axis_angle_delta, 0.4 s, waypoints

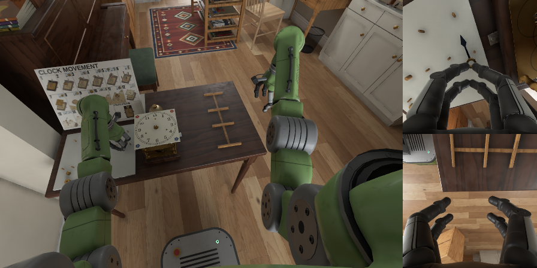R 570 -395 213, 0 0 -100, 100 0 0, 70, tips 19 -43 147, 18 43 147, -18 43 147, -18 -43 147. L 581 253 62, 0 0 -100, -39 -92 0, 3, tips 18 11 147, 18 -9 147, -18 -6 146, -18 6 146. Base. Camera 105 -16 748, 55 -12 -82, -21 -98 0

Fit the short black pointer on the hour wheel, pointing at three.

right position: 0.0 0.0 0.0; rotation: -0.33 -0.94 0.05 0.1; gripper: 6.9; thumb: 0.0 0.0 0.0; index: 0.0 0.1 0.0; middle: 0.0 0.0 0.0; ring: 0.0 0.0 0.0
left position: 0.7 -3.1 9.4; rotation: -0.01 0.01 -1.00 20.6; gripper: 0.0; thumb: 0.0 -1.0 -0.4; index: 0.0 1.5 -0.7; middle: 0.0 1.1 -0.5; ring: 0.0 -1.1 -0.5
